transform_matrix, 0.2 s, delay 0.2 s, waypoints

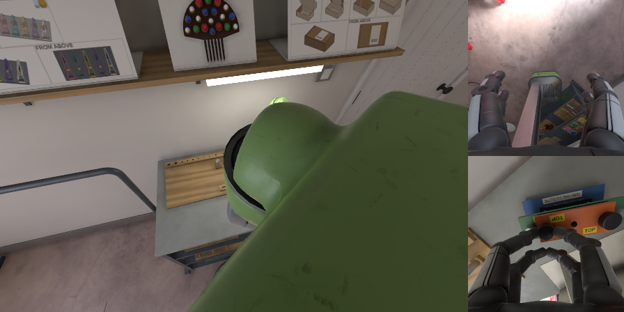R 216 -725 955, 0 0 -100, -97 -23 0, 20, tips 18 -17 147, 18 19 146, -18 6 142, -18 -6 142. L 47 570 1059, 0 0 -100, 100 -9 0, 126, tips 18 74 147, 18 -74 147, -18 -74 147, -18 74 147. Base. Head -60 52. Camera 68 -67 1666, 31 -54 -78, -87 -50 0
right matrix: 0.234 -0.972 0.003 0.216 -0.972 -0.234 -0.001 -0.725 0.002 -0.003 -1.000 0.955; gripper: 0.020; thumb: 0.018 -0.017 0.147; index: 0.018 0.019 0.146; middle: -0.018 0.006 0.142; ring: -0.018 -0.006 0.142
left matrix: 0.091 0.996 -0.003 0.047 0.996 -0.091 -0.004 0.570 -0.004 -0.003 -1.000 1.059; gripper: 0.126; thumb: 0.018 0.074 0.147; index: 0.018 -0.074 0.147; middle: -0.018 -0.074 0.147; ring: -0.018 0.074 0.147
base: 0.000 0.000 0.000
head: -1.049 0.901

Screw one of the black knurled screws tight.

right matrix: -0.668 -0.744 0.000 0.232 -0.744 0.668 -0.001 -0.729 0.000 -0.001 -1.000 0.955; gripper: 0.005; thumb: 0.018 -0.005 0.142; index: 0.018 0.000 0.139; middle: -0.018 0.002 0.140; ring: -0.018 -0.002 0.140
left matrix: 0.102 0.995 0.002 0.047 0.995 -0.102 -0.003 0.569 -0.003 0.002 -1.000 1.060
head: -1.051 0.901
